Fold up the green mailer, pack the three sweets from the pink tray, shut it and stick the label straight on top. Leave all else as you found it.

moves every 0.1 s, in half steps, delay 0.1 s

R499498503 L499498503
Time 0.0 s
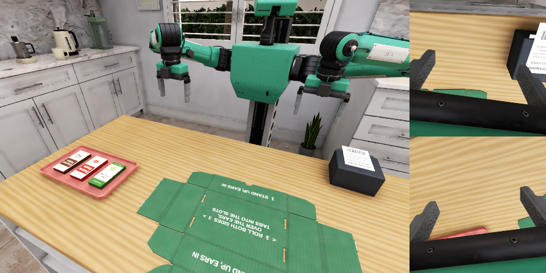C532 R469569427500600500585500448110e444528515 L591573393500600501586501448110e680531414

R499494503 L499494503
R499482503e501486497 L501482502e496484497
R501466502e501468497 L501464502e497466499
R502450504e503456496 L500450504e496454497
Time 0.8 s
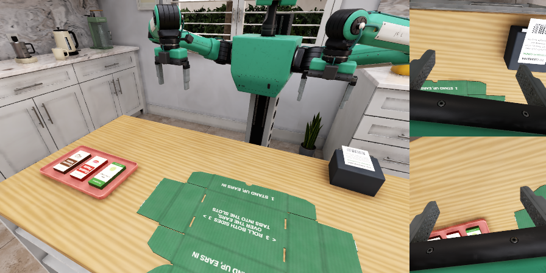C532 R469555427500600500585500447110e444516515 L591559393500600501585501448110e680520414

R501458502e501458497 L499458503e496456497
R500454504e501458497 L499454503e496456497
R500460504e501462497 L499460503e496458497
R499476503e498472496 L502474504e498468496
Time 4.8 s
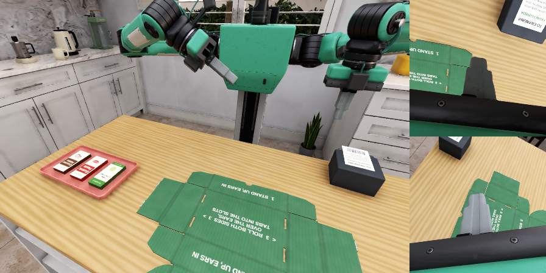C532 R519532364582552475492468406000e429523456 L587560363499600497594500465000e673508401

R530440453548554431500e501520497 L475520490498500501500
R516444452551552432500e501514497 L475520490498500501500
R501452448551550432500e501510497 L475522490496500502500
R491460446552548434500 L475522490e477502485
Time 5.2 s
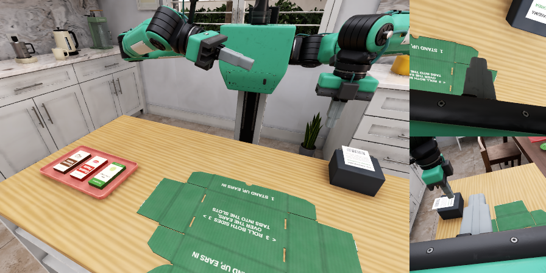C532 R523521354587525458455511412000e429525456 L583564361498600497594500465000e670509398

R479470446554546434500 L474520489e474500484
R469478444554544434500 L476520488498500501500e474502484
R461494446554544434500 L477522489496500502500
R456504448556544434500 L477522489
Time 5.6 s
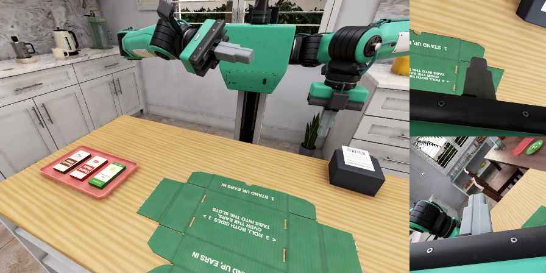C532 R518516342577506436448565444000e429524456 L577569358498600495594500465000e665509395

R451514451556544434500 L474520489
R449522456552542438500 L475518490498500501500
R465516475532526461500 L487512496
R487504493512510485500 L496504500
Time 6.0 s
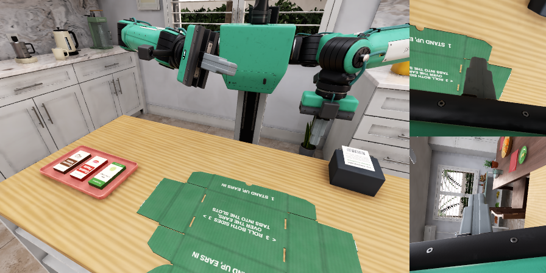C532 R508520331556504417478597489000e430515457 L572574355497600494594501465000e660511392

R499498503 L499498503
hold
hold
hold
R500496504 L499496503
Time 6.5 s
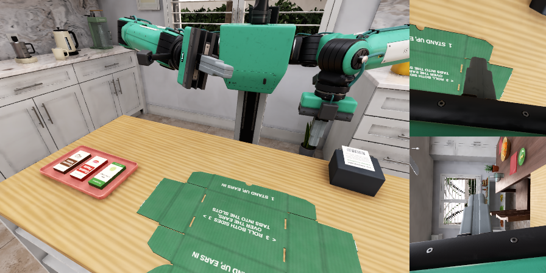C532 R508520331555504416479597491000e430514457 L572574356497600494594501465000e660511392

L500496504
R500496504 L500496504
hold
hold
R477520489522518473500 L489508496497502499500
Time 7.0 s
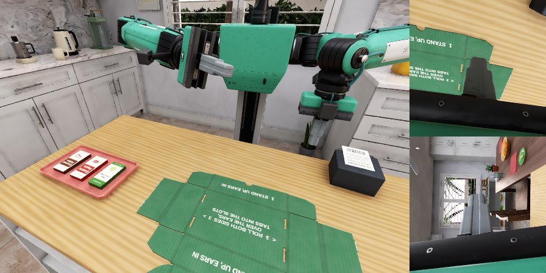C532 R508520331555504417479597490000e430514457 L572573356497600494594501465000e660511392

R452544477545536448500 L479518490
R439562477555546436500 L474522489498500501500
R437572482555548436500 L477522489
R441582494555550436500 L477520489496500502500
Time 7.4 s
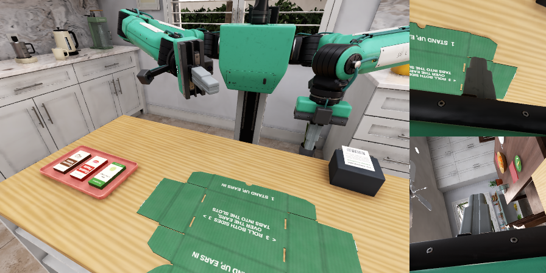C532 R500528328539512409510598517000e432507457 L569577354497600493594500465000e657512391

R445590506556550438500 L477522489
R450598521556552442500 L475522490e470504489
R454602532557556444500 L474520489496500502500
R460604545556558447500e517492489 L476520488
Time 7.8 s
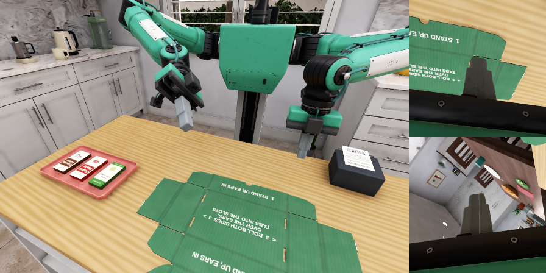C532 R487550329513541410566564539000e438497456 L563583351496600491594500465000e650514388

R467606559557560449500e505512488 L477522489
R473610574561562451500e501520488 L474522489498500501500
R482604588561564456500e503520487 L474522489
R491596601562566462500e503520487 L477520489496500500500
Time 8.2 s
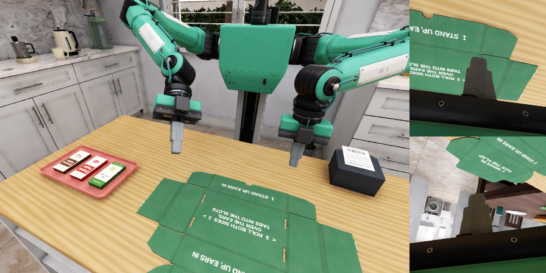C532 R481570339500569428594525524000e438498455 L559587348496599490593500464000e646516386

R497588614564566467500e501522488 L477520489
R503576626565566474500e504518489 L475520490496500502500
R506562627563564479500e504518489 L477520489
R507534584541540488500 L486512494
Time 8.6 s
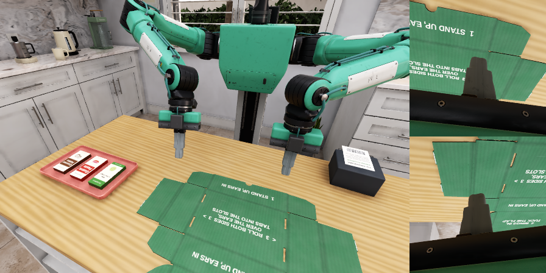C532 R479589362494595468598500481000e438501454 L554592345495599488593500465000e641518384

R504510534516514496500
hold
hold
R500498500500500500500
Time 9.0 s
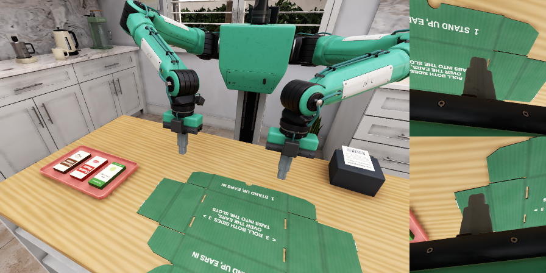C532 R480594373495599487593500464000e438503453 L552593344495599487593500464000e639519384

hold
R500524500 L501522502
R503568496 L502566504
R504594494e512554471 L503594501
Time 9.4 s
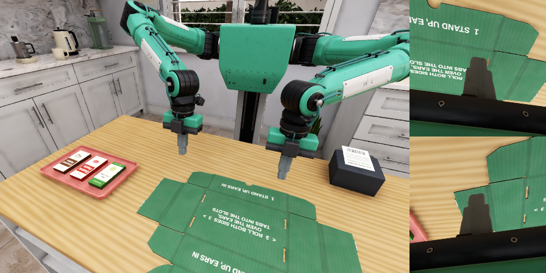C532 R480595372495599487593500463000e438504453 L552595344495599487593500464000e639519384

R502590495e513550473 L502590499
R502568499497498499500e504550482 L501568502
R501554502e494556492 L501554506
R499536503e495548494 L500536504
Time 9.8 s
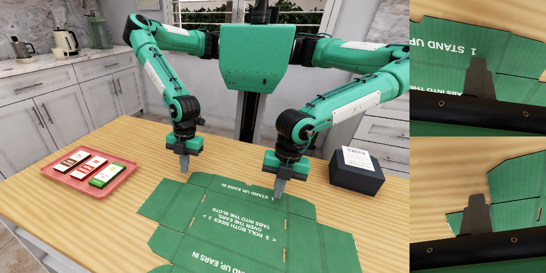C532 R481615371495599487593500464000e439517448 L552615344495599487593500464000e637530382

R499516503e496528497
L500510500
hold
hold
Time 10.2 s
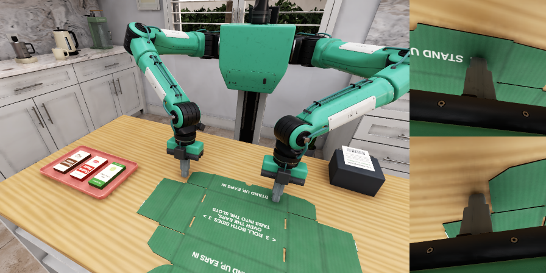C532 R481617371495599486593499464000e438519448 L552617344495599487593500464000e636530382

R511506499
R521502496
R524500495
R518498495
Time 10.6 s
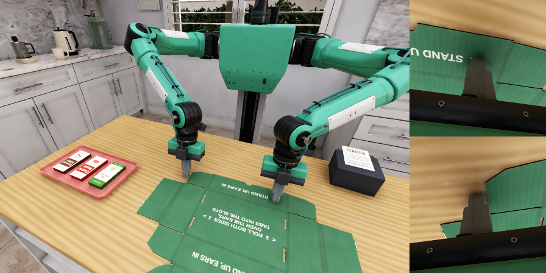C532 R483617371495599487593500464000e440519446 L552617344495599487593500464000e636531382

R510494497495498487500
R510488497491496473500
R511480499486494464500
R514474497485494465500e452522542
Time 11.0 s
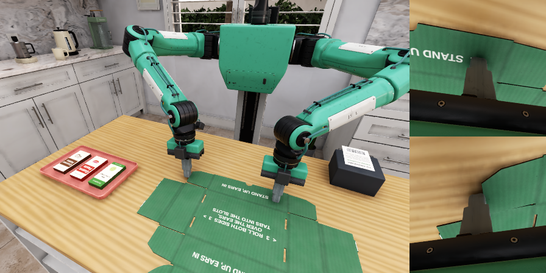C532 R483616370506598483593488466000e436521449 L552617344496599487593500464000e636531382

R520468495486494469500e464520534
R525462492490496476500e480510519 L499510503
R535464489496498488500
R546466485502500504500
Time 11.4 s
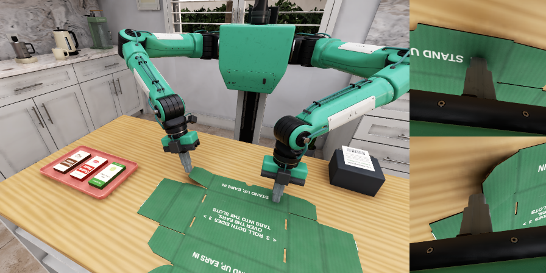C532 R485609370525594476590469470000e428524457 L553617344496599487593499465000e636531382

R562476480505502515500
R575488475508502521500
R582502472508502516500
R578496472503502510500e572490448
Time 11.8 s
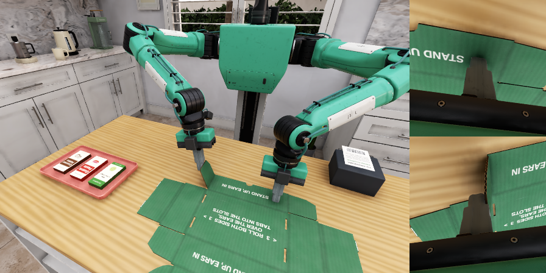C532 R497605365514597480593480468000e437519449 L552617344495599487593500464000e636531382

R569518476e564508454
R559540479e553528462 L504506500
R537556485e537538472 L518484495
R519554493 L540462486
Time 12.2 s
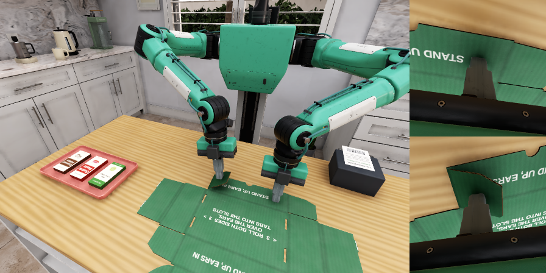C532 R511611360511597480593483467000e451520439 L553616344495599487593500464000e636531382

R507532501 L566458476
R500496504500500500510 L500496504
R502504504500500500505
hold
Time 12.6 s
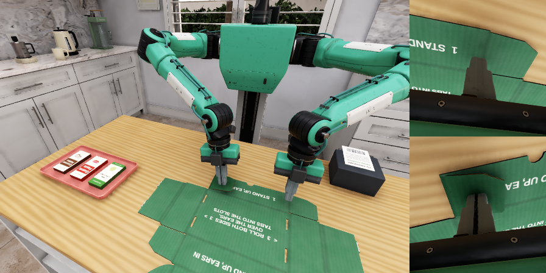C532 R512615360511597481593483467010e453523437 L556613343495599487593500464000e640530383

hold
hold
R501496502
hold
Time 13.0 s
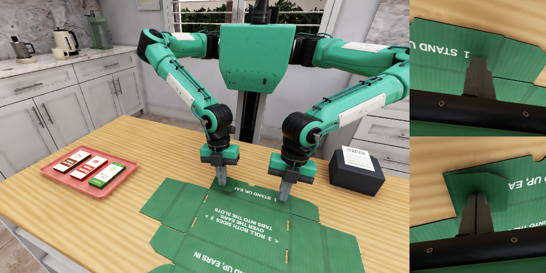C532 R512615359511597480593483467000e453523437 L556613343495599487594500465000e640529383

hold
R499500503 L504496500
R499502503 L527488491e515494504
R499504503 L553478480e534486510
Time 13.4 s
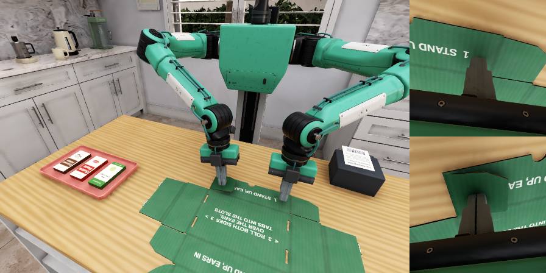C532 R512615359511597480593483467000e453523437 L558612342495599487594500465000e642529384

R501504502 L575484471500502500500
R501504502 L586494466
R501504502 L587500465
L580506468e544506516
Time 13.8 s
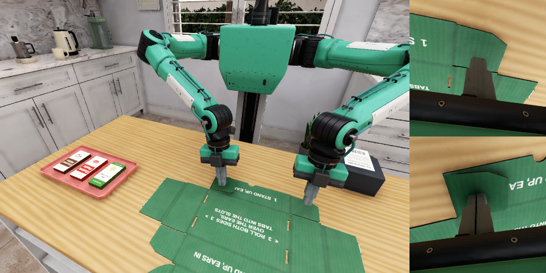C532 R512615359511597480593483467000e453524437 L573611336495599487593500464000e651528386

R499504503 L560512476
L537520485
L518530495
L504530500
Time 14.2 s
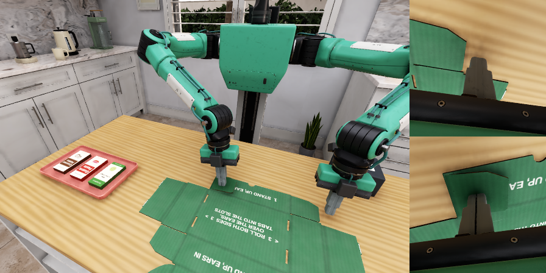C532 R512615359511597480593483467000e453524437 L585614331495599487593500464000e659529389

L496520502
hold
hold
R501508502 L484502508500502500500
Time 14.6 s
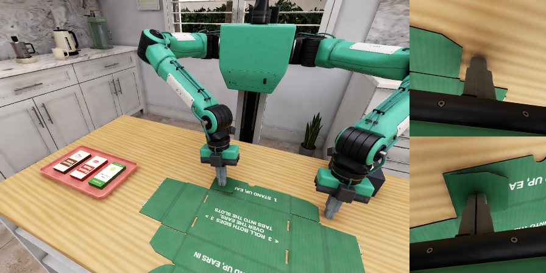C532 R512615359511597480593483467000e453524437 L585617331495599487593500464000e659531389

R501510502 L472500512
L474498511
L485498505499500503500
L493492504505502513500
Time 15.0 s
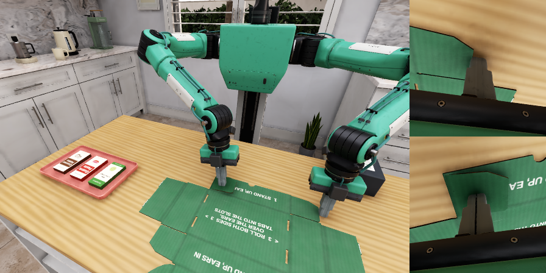C532 R512615359511597480593483467000e453524437 L582617333496599487593499463000e657532388

L491486505511504526500
L488480504514506533500e532514515
R501510502 L487474505514506536500e530514514
L481468507512504532500
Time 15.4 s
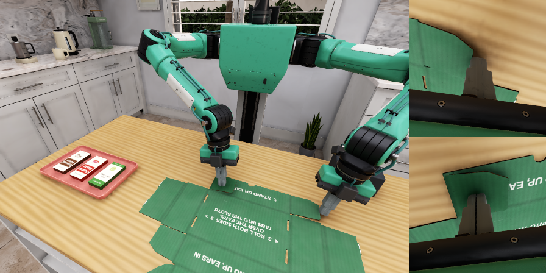C532 R512615359511597481593483467000e453524437 L581615333478597495590518461000e662534390

L474464511508504525500
L465464515503502510500
L456466520497500495500
L441474525495498485500
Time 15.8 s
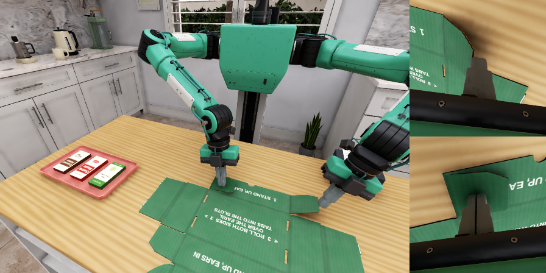C532 R512615359511598481593483467000e453524437 L578607334467594499587530461000e665534392

L430488531492498479500e439470473
L424498532494498483500
L426496531495498491500
L435518531
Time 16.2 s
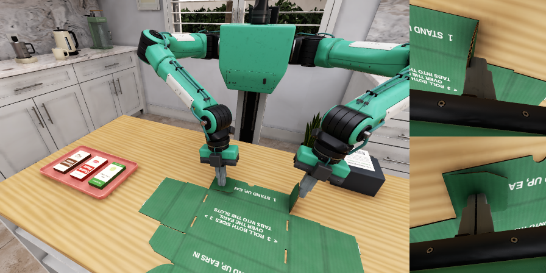C532 R512615359511597480593483467000e453524437 L564605340478597494590518461000e655529388

L444538526
L462546517e457520486
L478542509
L491530505
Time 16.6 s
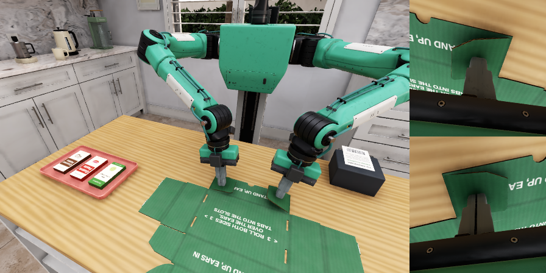C532 R512615359511597481593483467000e453524437 L553612344479598493591517461000e646531384

R503510505 L498520505
R502510521 L501510520500502500500
R502510544500502500500 L500510540
R500512563 L500510558502504499500
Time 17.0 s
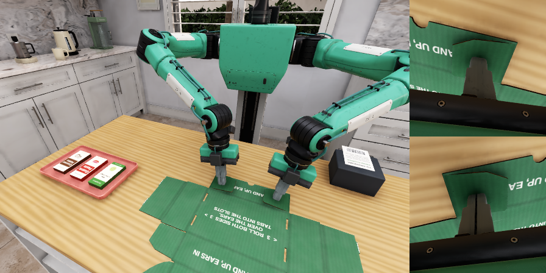C532 R512615363511597480593483466000e451522438 L553615347478597493590517461000e646532384

R501512573502504499500e477484516 L499510570e511498504
R501512582e476478519 L500510576502504499500e511496504
R501512587502504499500 L500512580502504499500e508498503
R500512589503504501500 L500512583502504499500
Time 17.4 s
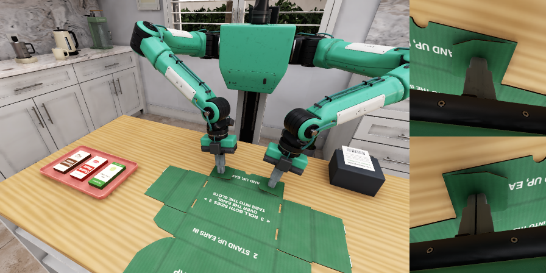C532 R512615378511597479592482464000e445516443 L553615361478597494589517458000e649531385

R500514589503504501500 L500512585502504499500
R500514585 L500512580502504499500
R500514580503504501500 L502512575502504499500
R499514570e488494511 L501512564502504499500
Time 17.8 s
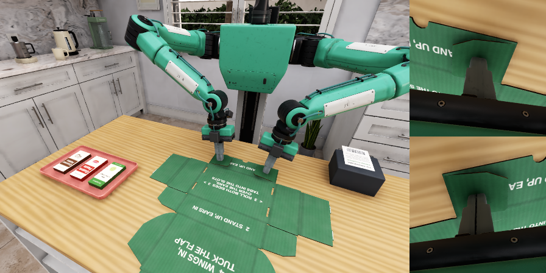C532 R513615394510597479591482462000e440513448 L552615377478597494588517456000e651531386

R500514558503502501500e490498507 L502512553504504498500
R499514538e495504503 L502512535
Re500504500
hold
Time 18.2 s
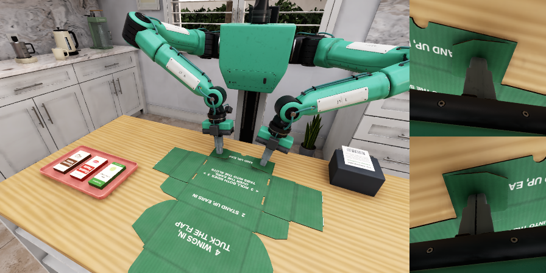C532 R513615401510597478590482461000e439511449 L552615383478597495588517455000e651531386

hold
R497472508504504504500 L508472498499500494500e496476500
R496430509507506510500 L513430491496498488500e496450502
R489396510506504512500 L518396486493498486500e503438505
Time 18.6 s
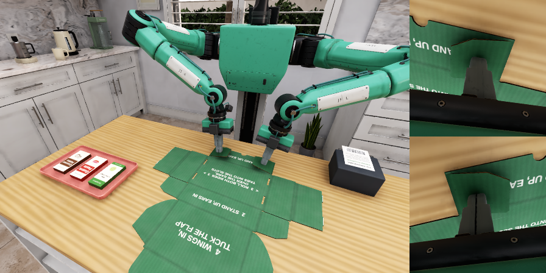C532 R513611402508598480590485459000e439510450 L553611382481598494588515455000e651529386

R478398509506502512500 L520398486494498488500e506442508
R447434480505502511500 L493434454495498491500e479464497
R418474445 L459474420496498493500e447488484
R400498427502502504500 L441496402497500495500e424502478
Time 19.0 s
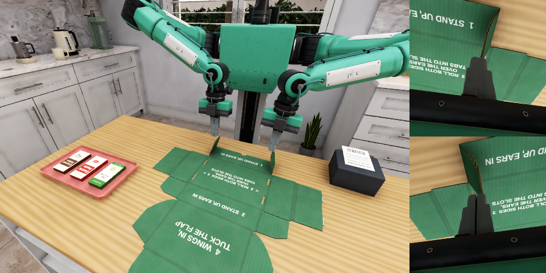C532 R503594397499599484590494457000e437498456 L552594373489599490590506456000e647518386

R398502426502502504500 L439498401498500496500e423504481
R404496430502500504500 L440494405496500497500
R407494431500500504500 L443494405496500497500
R404494430500500504500e493526495 L443496405496500497500
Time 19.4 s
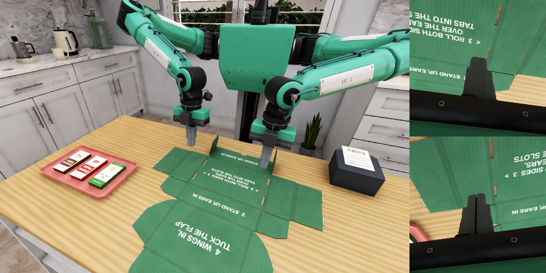C532 R481594382497599486590497456000e432503458 L540594351492599490590503456000e631519382

R406498429500500504500e501524488 L443500405496498497500
R416510435 L451516417496498497500
R430528446500500504500 L463536436
R455554464 L479562463e450542498
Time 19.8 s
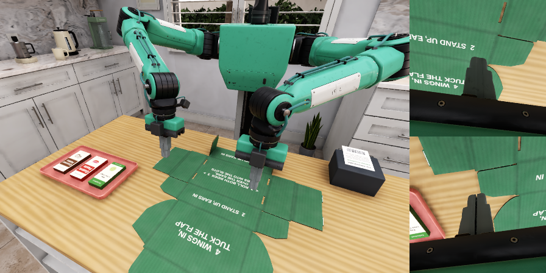C532 R463597368495599487590499456000e432509456 L530598334494599489590501457000e615525381

R479576481 L492578484e466542499
R496580496 L501576497
R500568500e511540481 L501562502
R504550503 L501544502
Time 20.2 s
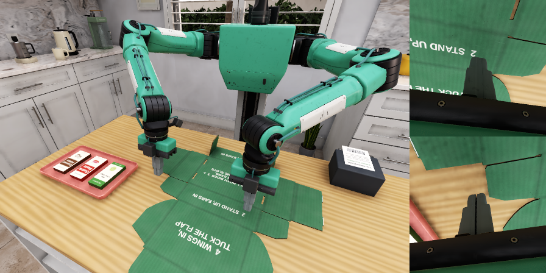C532 R460611365494599487590500456000e433517453 L529612332494599488590500457000e611530381

R503534501 L501532502
R499518503 L501518502
hold
R501502502
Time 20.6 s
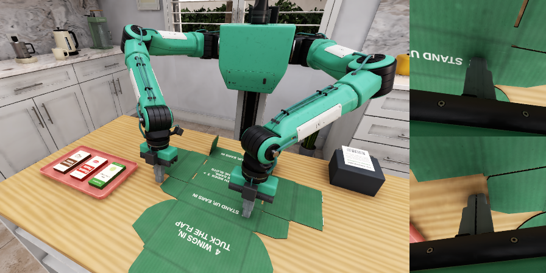C532 R460617365493599487590500456000e434521451 L529617332494599488590500457000e610534381

hold
R503502501
R510500497
R518498495
R518498495
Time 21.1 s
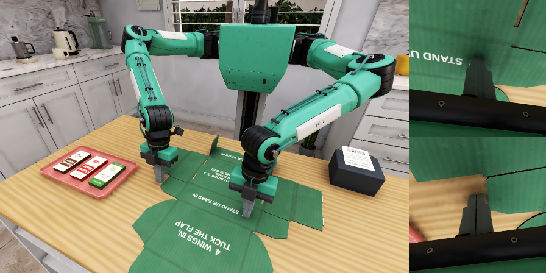C532 R461617365493599487590500456000e435521451 L529617332494599488590500457000e610534381

R512496496499500498500
R510492497495498487500
R510486497489496474500
R510480497483494466500
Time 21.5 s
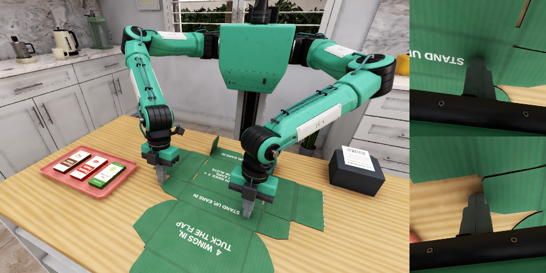C532 R462617364499599485590495457000e434522451 L529617332494599488590500457000e610534381

R512474496483494466500e457522544
R515468495485496470500e468518534
R522464491488496477500e481514521
R531462486495498491500e504498496
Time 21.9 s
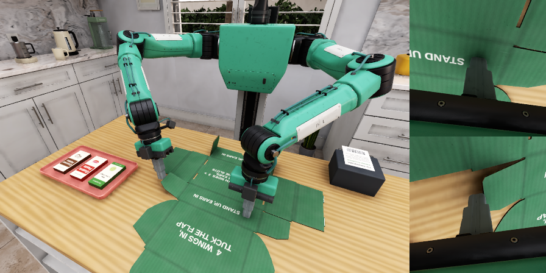C532 R464610364522594474587469462000e424526461 L529617331494599487590500457000e610534381

R543464483502500504500e528480470
R557472476505502515500
R566486471510504520500
R578496467508502516500
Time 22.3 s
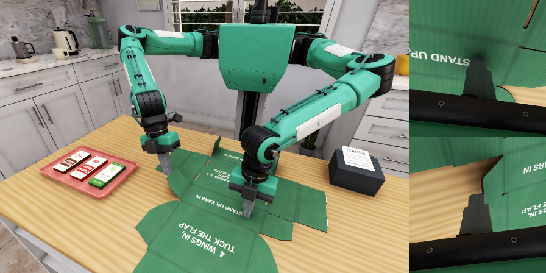C532 R471604360515596476588476460000e429521456 L529617332494599487590500457000e610534381

R577500466505502509500e570498440
R567516468e561510451
R554536475
R537544484
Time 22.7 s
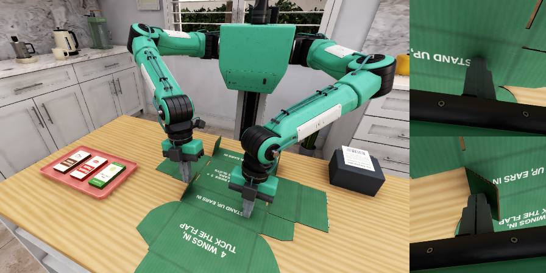C532 R487608352510597480589483458000e445521442 L529617332494599488590500457000e610534381

R522540491 L503502501
R509530495 L514480497
R502522499 L530458489
R501510502 L554458477
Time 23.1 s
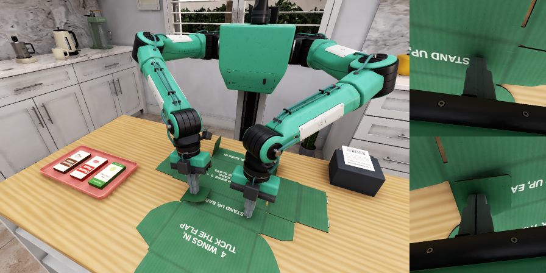C532 R490615351510597480589482458000e448525440 L530615331494599488590500457000e611534381

L575476467
Re504510496 L587492460e552498501
L587498458e551496503
L583500460
